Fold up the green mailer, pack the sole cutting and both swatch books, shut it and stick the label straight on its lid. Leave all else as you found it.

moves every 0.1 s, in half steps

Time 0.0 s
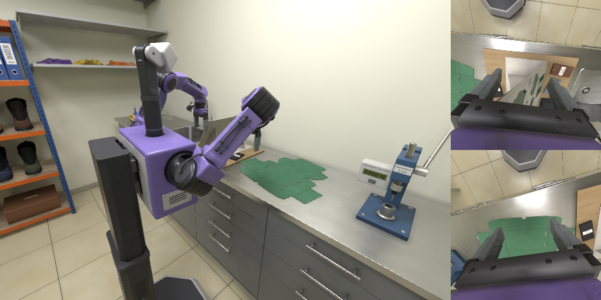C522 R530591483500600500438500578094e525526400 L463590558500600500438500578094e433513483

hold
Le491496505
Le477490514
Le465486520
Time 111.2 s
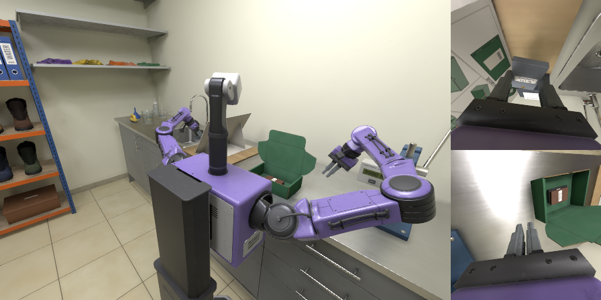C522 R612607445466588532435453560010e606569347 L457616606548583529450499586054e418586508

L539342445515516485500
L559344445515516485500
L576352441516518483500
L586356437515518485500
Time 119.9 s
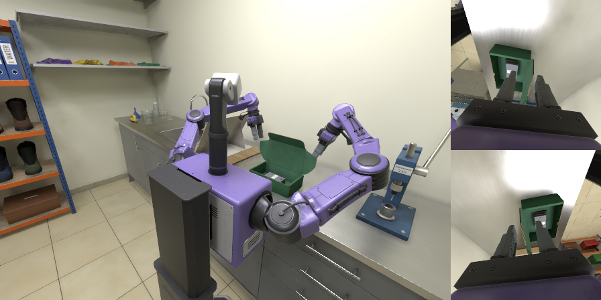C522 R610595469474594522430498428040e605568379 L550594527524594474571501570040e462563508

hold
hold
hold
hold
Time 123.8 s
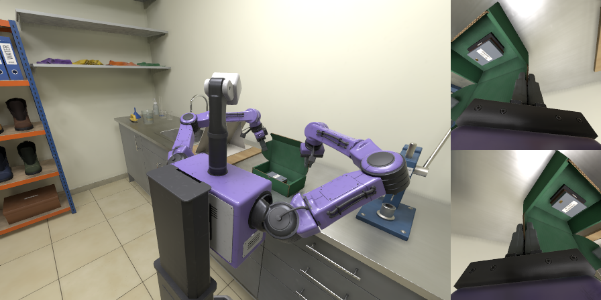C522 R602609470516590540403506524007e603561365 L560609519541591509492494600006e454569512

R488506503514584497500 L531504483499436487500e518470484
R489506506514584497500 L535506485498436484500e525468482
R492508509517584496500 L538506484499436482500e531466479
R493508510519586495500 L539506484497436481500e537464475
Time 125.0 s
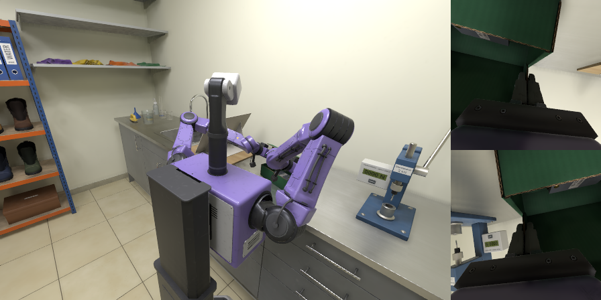C522 R597619469577549542454498589007e572537383 L570619515574549547445503583007e453567511

L498516495511506479513
R499508497506500492500 L497504497506504492500
L491496492504504500500
L456478475506504502500
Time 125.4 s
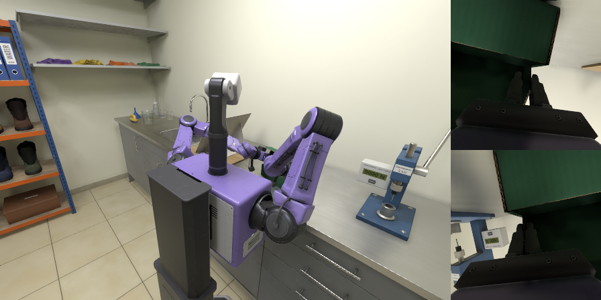C522 R596620469580542544453497588007e567537388 L569620514578542547447503585020e451572513

L421454466504504506500
L406432490495500517500
L417418525485492530500
L455408544479488543500e465440461
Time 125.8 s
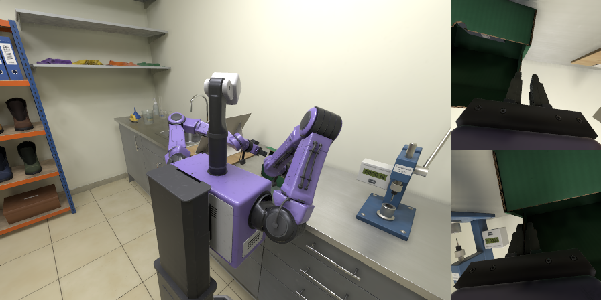C522 R596620469580542543453497588007e567537388 L556610514573551546446500584020e437569510

L493404536475488552506e526420459
L535412500475494559500e590406452
L566424459472498564505e640404443
L583450418465504570500e680422436
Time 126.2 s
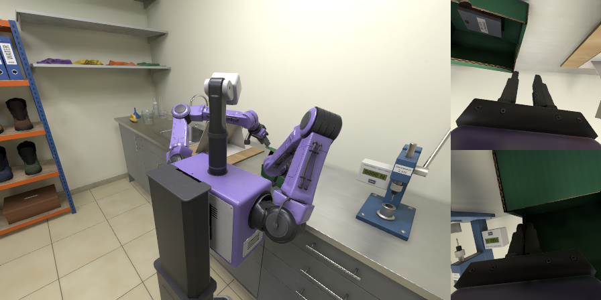C522 R596620469580542543453497588007e567537388 L561597515550577540443494582031e446556503

L590476393454508576503e701452432
L581506387443508578500e708490433
L566524398439508572500e695522436
L544536428454506552500e638536457
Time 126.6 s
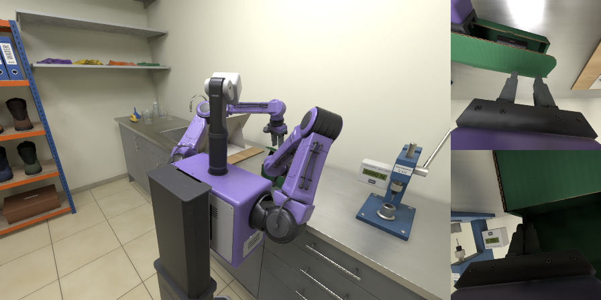C522 R596620469580542543453497588007e567537388 L573597499515598513448497585034e478551493

L523538458
L507528483
L500516496
L500510500498500499500
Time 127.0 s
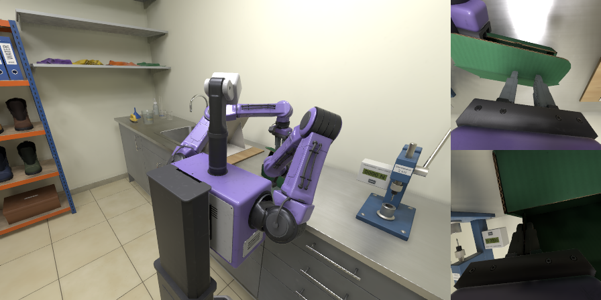C522 R596621469580541544453497588007e567537388 L575601496507600505450499587033e487554491

hold
hold
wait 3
R499498502499500502513
R498498499499498502500
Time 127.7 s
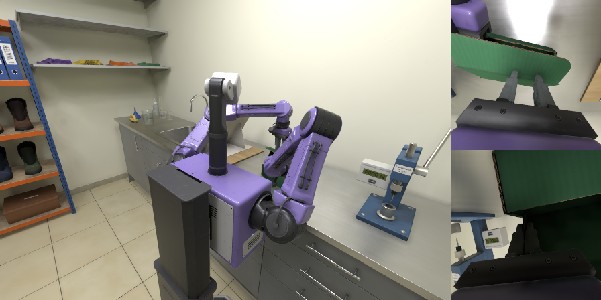C522 R596621469580542544453497588007e567537388 L575601496507600504450500587033e487554491

R491494496497496501500
R459478474496496500500e504490467 L502508501
R428460454491492500500e520488439
R436452437479488517500e573504392
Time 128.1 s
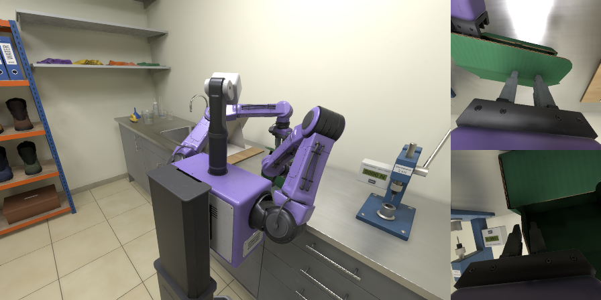C522 R593619467579542545452498587020e568536384 L575601495507600504450500587034e488554491

R466456433464482537500e611528359
R498464434454476556500e631556343
R516466437442468573500e626580350
R524464440437460586500e609592384 L498506499
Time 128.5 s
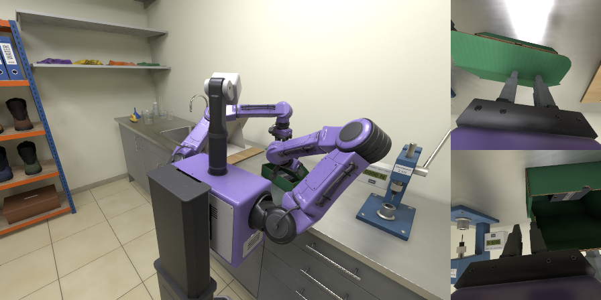C522 R588611455561568540442505581020e586542362 L575602495507600504450500587034e487555491

R530462450433454595500e590588432 L484524491
R540464463435450600504e571574487 L470544485
R557474485443450602500e556560542 L461564479
R571486511456454597509e544552584 L460572481
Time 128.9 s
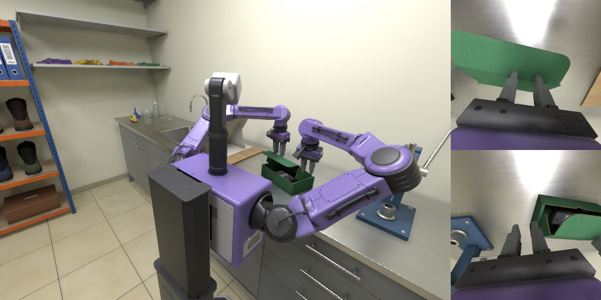C522 R594605449510598518423497564024e598554356 L572607493508600505450500586033e483554494

R586504544475464583500e537552610 L466578483
R595522574492478564506e529556624 L473576486
R591538602510496542500e522560616 L482556490
R581550624524512519507e513556601 L491524496
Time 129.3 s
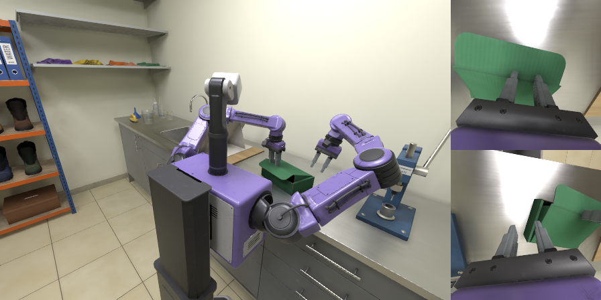C522 R608607458470595506420471553036e603562374 L567618491508600505450500586033e479556497

R564554643535528500500e506548581 L506476502
R548552656539542484505 L518432510
R525546663541552476500 L530400517
R506540664537556470500 L528396512498500504500
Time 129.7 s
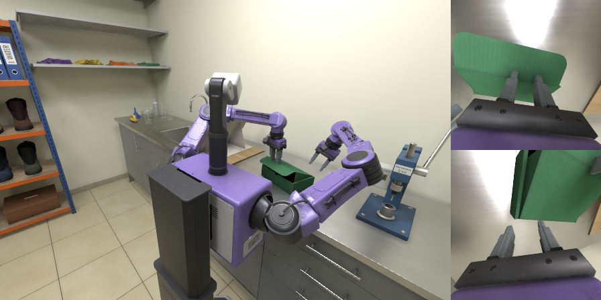C522 R616615481475593529430462561048e603568386 L569611492507600504450500586034e481554495

R482536658532556472500 L489428476490500518500e525484467
R466532640524550475500 L443466434481500533500e508482475
R469522598516534483500 L408496401474500545500e497482481
R479512554511520490500 L399508395473500547500e492480483
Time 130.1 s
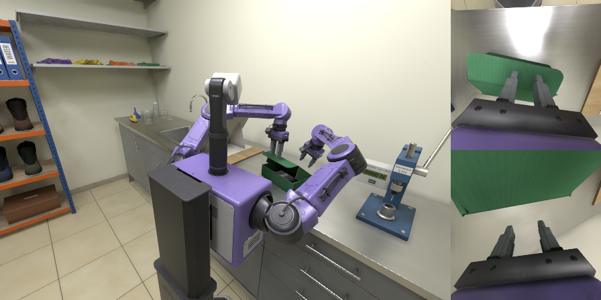C522 R613620501495590544442462572048e596567396 L566603487497600498450500586034e483551490

L423508421480500535500e494486489
hold
hold
L493502495
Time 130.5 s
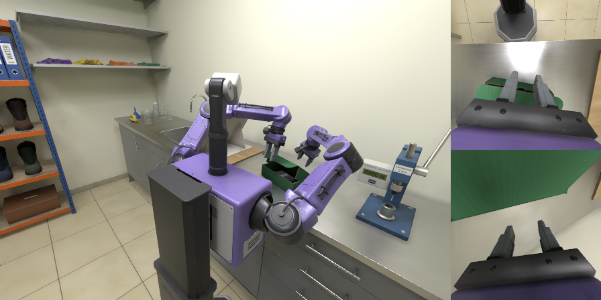C522 R611621505500588547445461574048e595566398 L555604475480597488450500586034e482549489

L496502500499500502500
R500500500 L498500499
hold
hold
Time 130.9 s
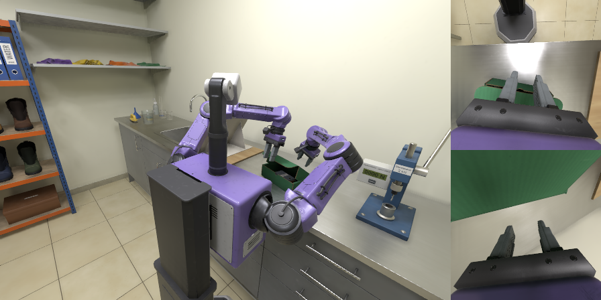C522 R611621506501588547445461574048e595566397 L555604475479597488450500586034e483549489

R500504500498500504500 L502502501499500502500
R494528493491502516500 L504510506497502507500
R488552488483504530500 L509518510493504512500
R483570484480506537500 L510528511492506514500
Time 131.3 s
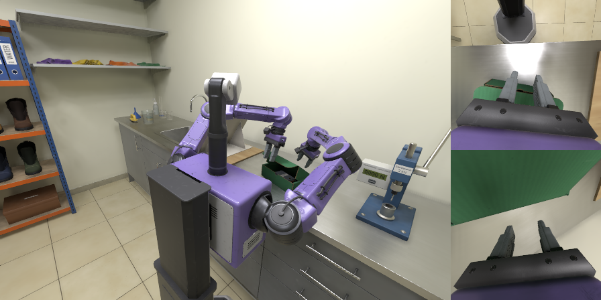C522 R611624505495590544448460576048e596568399 L555605476476596487450500587034e485550489

R482570486480504537500 L511530509492504514500
R480552487486502527500 L512524507
R479528489e510522502 L514514508
R484510491 L510516507501500498500
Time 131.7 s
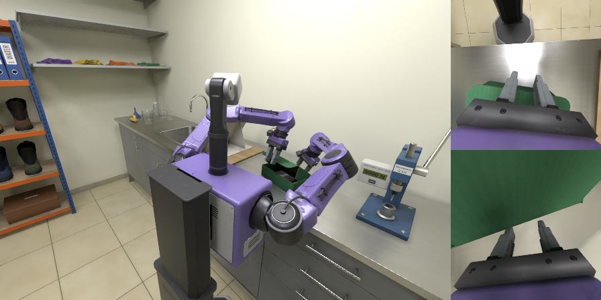C522 R608633503481591536456460580048e597575402 L557609477470594484452500588034e489554488

L507524503505500493500
L504534502507500488500
R498500499 L506540502508500486500e482508523
L508542506507502483500
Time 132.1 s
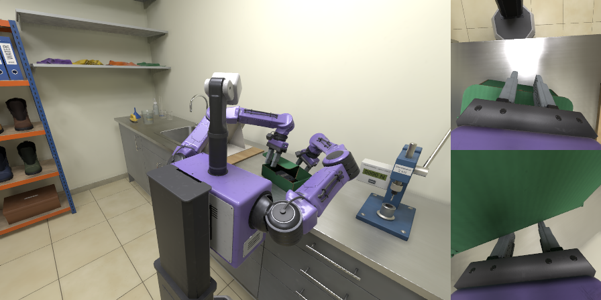C522 R607633502481591536456459580048e598575401 L558613478474596487452500588034e489554490

L512544507508500482500
L518544510511500481500
L523544512511500479500
L529542515511500479500
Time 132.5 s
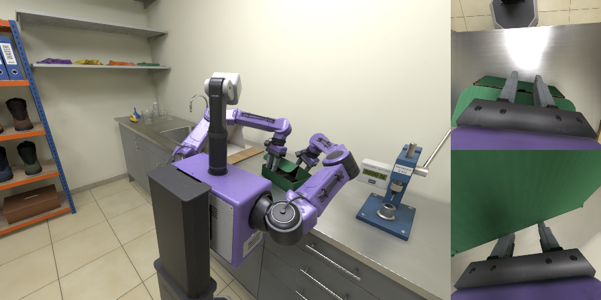C522 R607633502481591536456459580048e598575401 L560620479484598492452500588033e486556493

L534538517511500479500
L537534520511500479500
L539530521511500479500e502516512
L529528515509500484500
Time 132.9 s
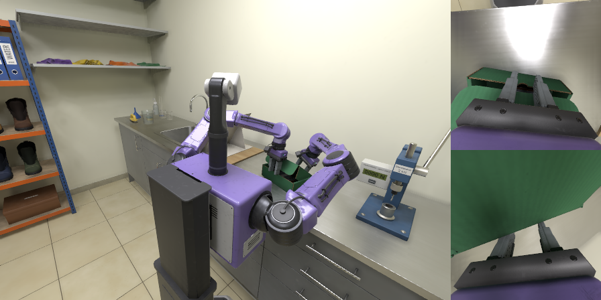C522 R607633502481591536456459580048e598575401 L565625482494600497452500588034e486558495

R498494499500500500497 L516524509
R501458494502500494500 L506518502
R498420484502500490483 L502512501
R492398457500502491500 L502512501500500500500
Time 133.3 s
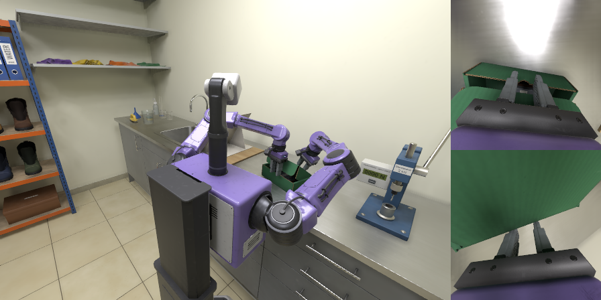C522 R607628501482591537455460580028e597572400 L568628483500600500452500588033e486559496

R482404427494500493479 L500512500
R469422395489500500500e510434406
R469444380486500503500 L500512500501498498500
R472482403 L499512502508498486500
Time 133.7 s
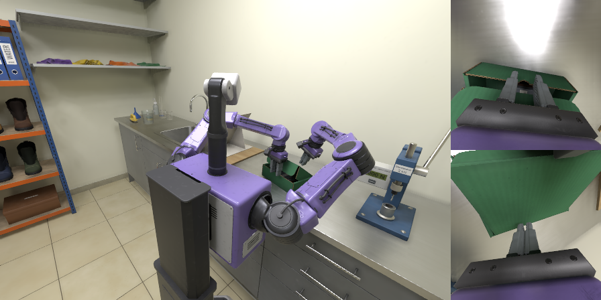C522 R603615488485593533455464581005e598561387 L568628483501600500453500588033e486559496

R477518438492500503500 L500514500516498472500
R482536471495500502500 L500514500516500474500
R488536488 L500512500510500482500
R490534493
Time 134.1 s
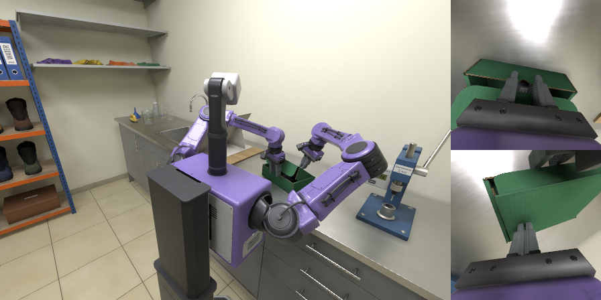C522 R600616480485594531455465582004e599559380 L568628483515599508452500588033e480556497

R492538494 L499508502
R493538495 L493498497
R495536496 L483486493e486494503
R499530497 L470464485498500506500e474484500
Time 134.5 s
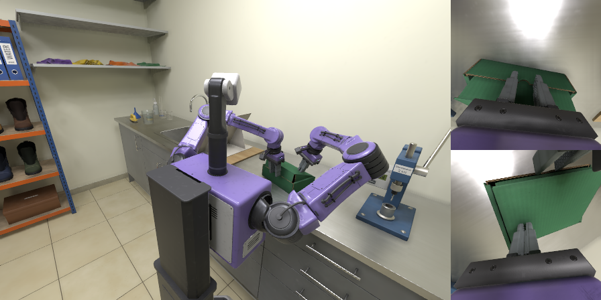C522 R599621479484594530455466583004e600560379 L567628483516598509452500588034e479555497

R499528497 L458442482496500509496e467476496
R498532499 L451426492494500513500e464474493
R500534500 L455422509491500516500e465480496
R502532501 L463424536491500516500e470488500
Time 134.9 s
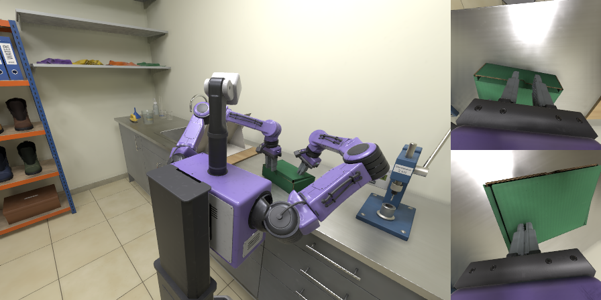C522 R598625479484594530455466583005e601561380 L560618481511599506452500588030e473552497

R502526501 L471432553492500514500
L482452547
L489474530
hold
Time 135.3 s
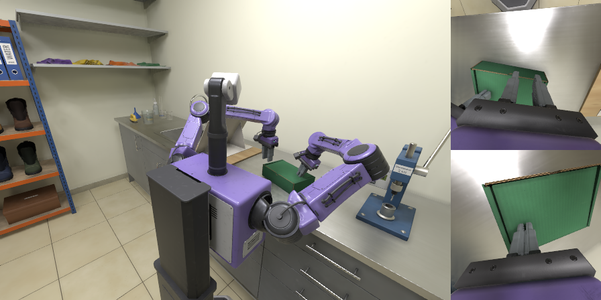C522 R598627479484594530455466583004e601561380 L556609487505600502452500588030e470551497

L500498504
hold
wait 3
L504502502
L506502502
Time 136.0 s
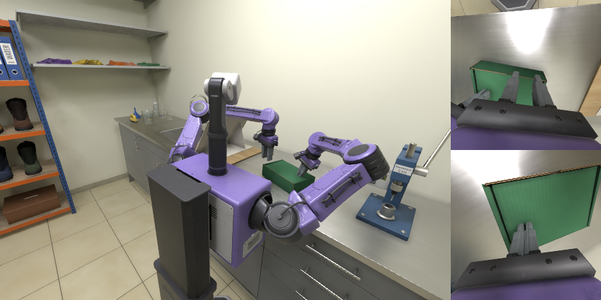C522 R598627479484594530455466583004e601561380 L556609488505600503452500588030e470551497

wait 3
L501502503
hold
hold
R502492501
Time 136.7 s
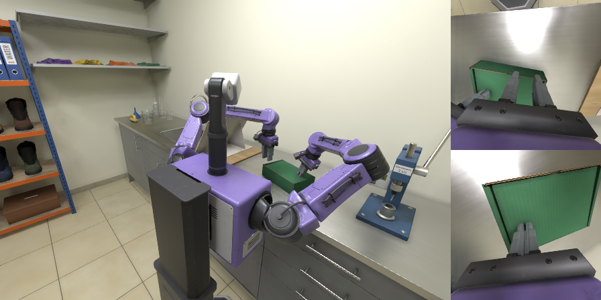C522 R598627479484594530455466583004e601561380 L556609488505600503452500588030e470551497

R503472497497500501504e498496495
R508446482e497486481
R514426462496500498504e494478463
R517414446e492472453
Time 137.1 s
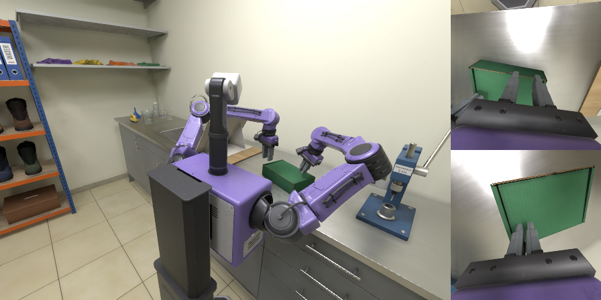C522 R599621477484594529455467583009e600560377 L556609489505600502452500588030e470551497

R516418442495500496500e492474453
R512440457
R508468475
R504488491
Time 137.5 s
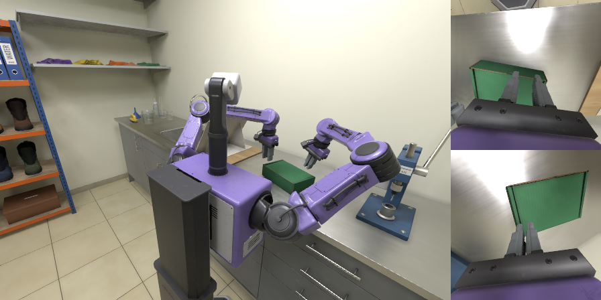C522 R602610469486595527455469584009e600556371 L556609488505600503452500588030e470551497

hold
L500500500
hold
R505502504499498497503 L498504504501496498482
R532516527496488485503 L492528523508480491500
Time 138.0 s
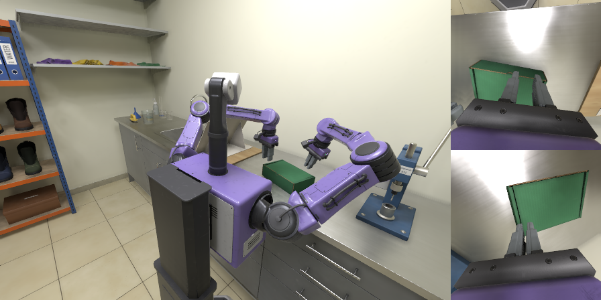C522 R602610469486595527454469584012e599556371 L556609488505600503452500588022e470551497

R566532555494478469495 L484554547518462479484e456504516
R589548577490470457500 L477576562520452474500
R597554588489468450500 L477578564518452473500
R592556584488468451500 L483558545511466479500
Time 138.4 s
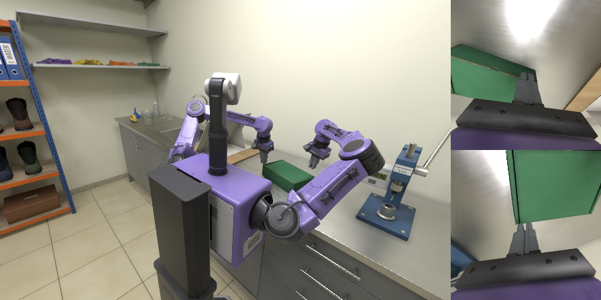C522 R613616479500598522439483577005e598559384 L554619496514598514434499575002e464551499

R583564571489472456500e485546596 L492540523
R554596545492480468500e499550563 L500568509e509518515
R524624521e512548533 L508604506503498499500e531530520
R497610501 L516602509e538534518
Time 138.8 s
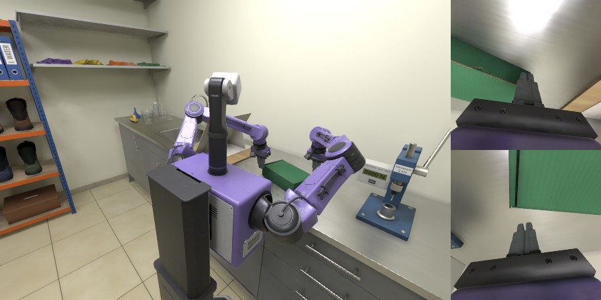C522 R623629488516597518428499570005e596566396 L553629500518597518428500569002e463554501

R481570489 L522564514
R465526470 L522526529
R453506452 L520504545
R446498439 L516500559
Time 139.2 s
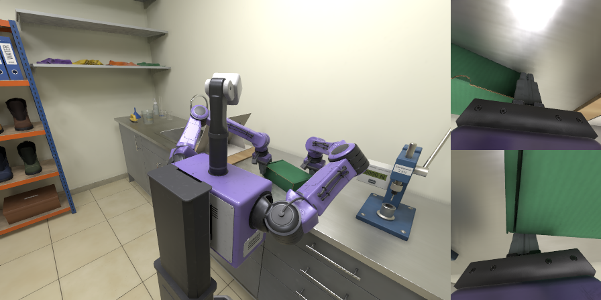C522 R619637484518597518428500569005e598566393 L556638504517597519428500569002e467557503

R442500438 L518500564
R438502441e501464446 L522502564
R435502444e497468451 L527500559e516524513
R431502448e494470458 L530500552
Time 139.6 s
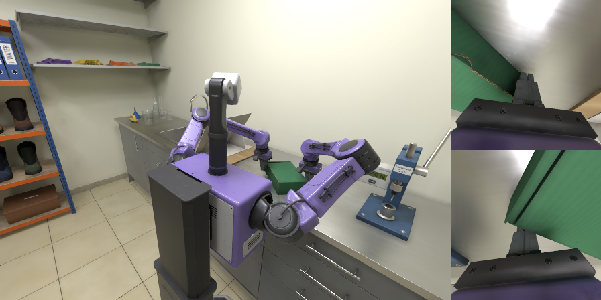C522 R610637475518597519428500569005e598559384 L559638514518597519428500569002e469560505

R427500453e488470467 L532500547
R423500460e485470474 L535500541
R419500465e482470481 L539498536
R417500471 L541500531
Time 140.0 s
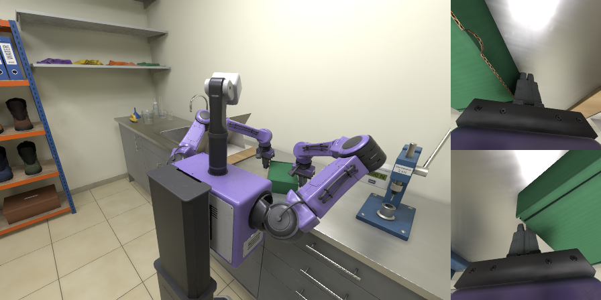C522 R598637468518597519428500569005e596554379 L564637521518597519428500569002e473564506

R416500477 L544500525
R416500483 L543500521
R414500487 L545500517
R413500491e470478513 L545500513
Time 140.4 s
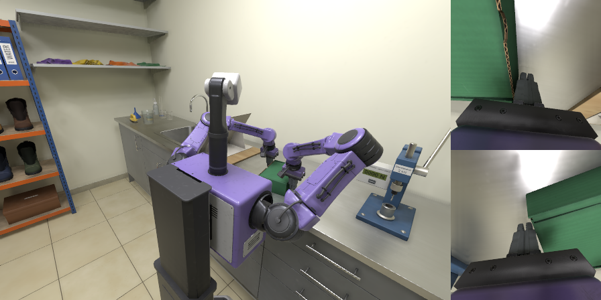C522 R585637464518597519428500569005e591549379 L571637525517597519428500569002e480566505

R419494491 L544494510
R451462483 L523458517
R489426476 L499420522500500500506e494484493
R519404467 L481384514e475464492
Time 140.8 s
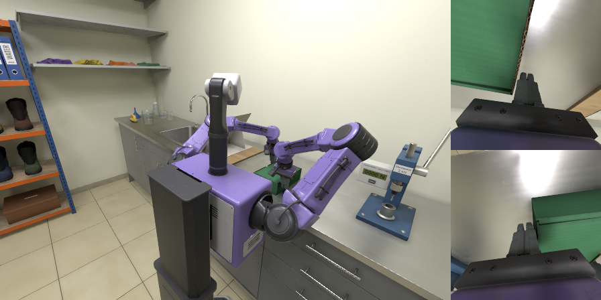C522 R576633462518597518428501569005e587546378 L576633527518597519428500569006e484567503

R536406461 L475366498500500500503e471454487
R552426455 L473360477e469446480
R568450449500500500503 L470360463500498500504e467442475
R577470442 L467362451e465442470
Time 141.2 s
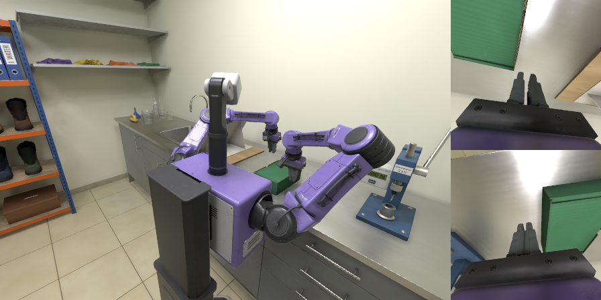C522 R583620456518597519428500569005e589545366 L572612525518597519428500569012e479559500

R583480438500500500503 L464364443500500500504e467442466
R587484435 L461364439e471444461
R587486435498500499503 L461364439499500502504e474446458
R588488433 L461364439e480448455
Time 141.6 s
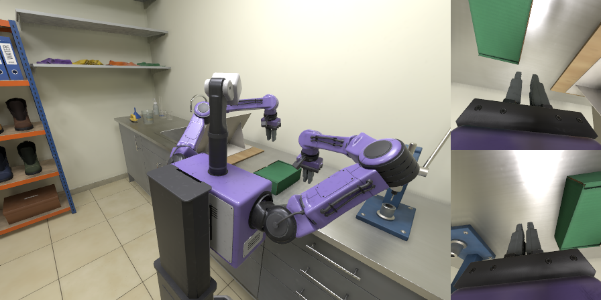C522 R596617446517597519428499569009e594550353 L566590516518597519428500569020e474550495

R589488436498500499500e524546430 L463364440499500502504e484452452
R589488436e530562430 L463364440e488454447
R583488438e527564438 L464372441500500500500e493460447
R562492453e519548456 L473406456
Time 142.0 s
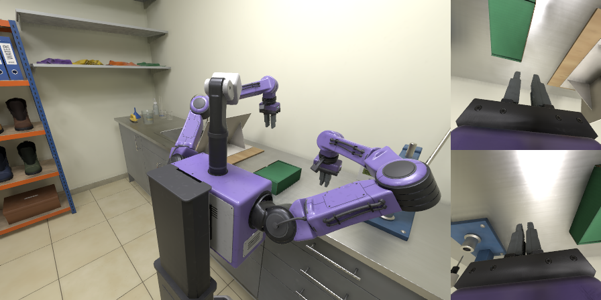C522 R610615436517597519427500569009e599559342 L560569507518597519428500569024e472543487

hold
hold
hold
R501500503 L498500504
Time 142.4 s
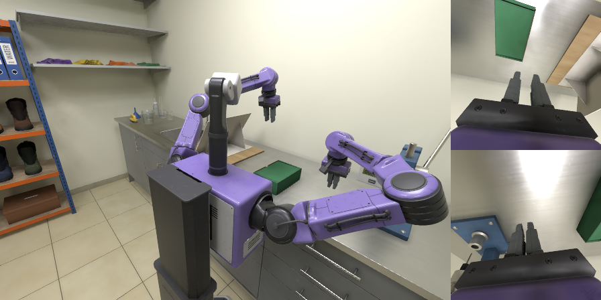C522 R615614433518597518427500569009e600562339 L559562504518597519428500569024e472541484

hold
hold
hold
L498500499
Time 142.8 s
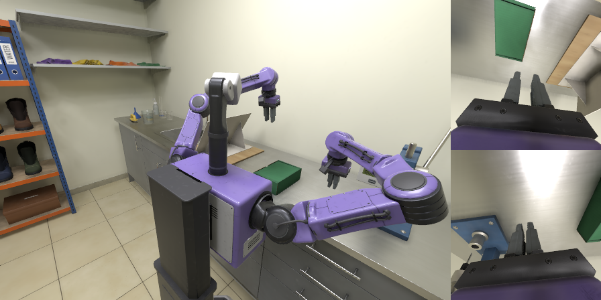C522 R615615433518597518428500569009e600562339 L559562504518597519428500569024e472541484

L496498498
R500498500
hold
hold
